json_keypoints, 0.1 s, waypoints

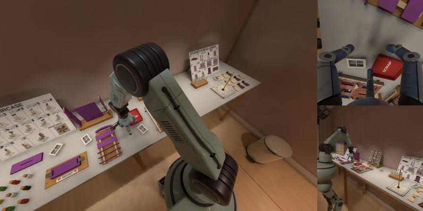R 444 183 72, 1 0 -100, 99 -16 1, 85, tips 0 -51 147, 44 25 147, -44 25 147. Base. Camera 35 172 745, 55 -31 -78, -49 -87 0
{"arm": {"points": [443.4, 182.5, 192.4, 392.3, 191.2, 72.1, 496.1, 174.4, 72.8], "thumb": [0.0, -50.6, 147.0], "index": [43.8, 25.4, 146.8], "middle": [-43.5, 25.4, 146.8]}, "base": [0.0, 0.0, 0.000]}

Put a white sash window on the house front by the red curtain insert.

{"arm": {"points": [443.9, 182.6, 192.3, 392.3, 191.1, 72.1, 496.5, 174.8, 72.5], "thumb": [0.0, -50.9, 147.0], "index": [44.3, 25.5, 146.9], "middle": [-43.3, 25.1, 146.5]}, "base": [0.0, 35.6, 0.002]}
